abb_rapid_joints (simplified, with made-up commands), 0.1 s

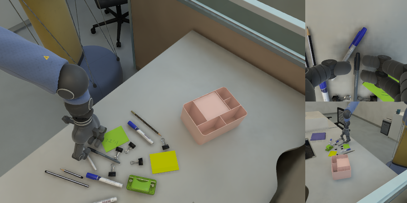R joints 3 96 -32 95 -63 -7 19, 460 -871 21, -4 -17 -99, 26 95 -17, 16, tips 0 -20 158, 15 18 160, -15 18 160. Torso joints 698. Camera 735 -1124 817, -9 53 -84, 98 17 1
MoveAbsJ [3.2,95.5,-32.4,95.3,-63.1,-6.9,19.4], v10, fine, tool0;
g_MoveTo 16.0;
Set_thumb [0.0,-20.1,158.1];
Set_index [15.2,18.4,159.7];
Set_middle [-15.2,18.4,159.7];
Set_torso [697.5];

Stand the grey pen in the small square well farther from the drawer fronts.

MoveAbsJ [3.2,95.0,-32.1,95.0,-63.5,-7.2,19.2], v20, fine, tool0;
g_MoveTo 15.9;
Set_thumb [0.0,-20.2,157.9];
Set_index [15.2,18.7,159.7];
Set_middle [-15.2,18.7,159.7];
